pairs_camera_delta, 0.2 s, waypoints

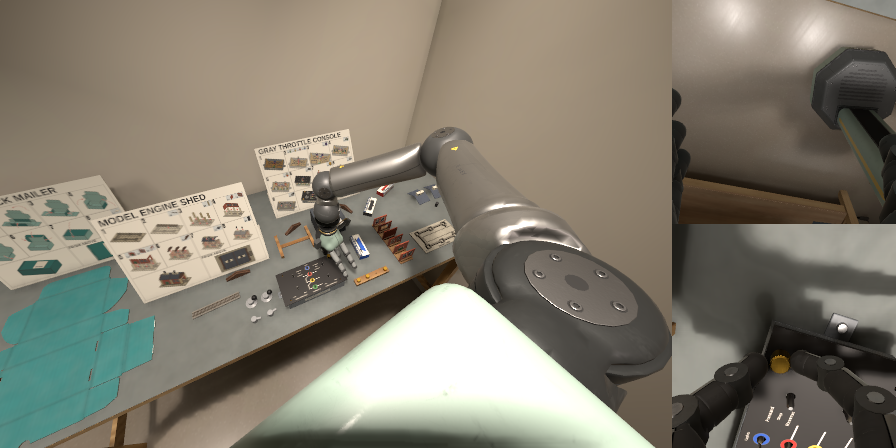R -24 112 810, 1 65 76, 73 52 -45, 14, tips 0 -20 145, 23 99 133, 0 12 147, -23 98 133. L -548 336 180, 0 66 75, 82 -43 37, 126, tips 0 76 145, 23 -74 147, 0 -74 147, -23 -74 147. Base. Head -34 49. Camera 741, 0 -66 -75

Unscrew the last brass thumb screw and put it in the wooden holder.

R: position x=+1 y=-1 z=+0 rotation rx=+0.0 ry=+3.5 rz=+3.7 grip=-14 thumb thumb_x=+0 thumb_y=+7 thumb_z=-2 index index_x=+0 index_y=+0 index_z=-1 middle middle_x=+0 middle_y=-10 middle_z=-5 ring ring_x=+0 ring_y=+2 ring_z=-2 | L: position x=+0 y=+0 z=+0 rotation rx=+0.0 ry=-0.1 rz=+0.1 | base forward=+0 left=+0 turn_left=+0.0
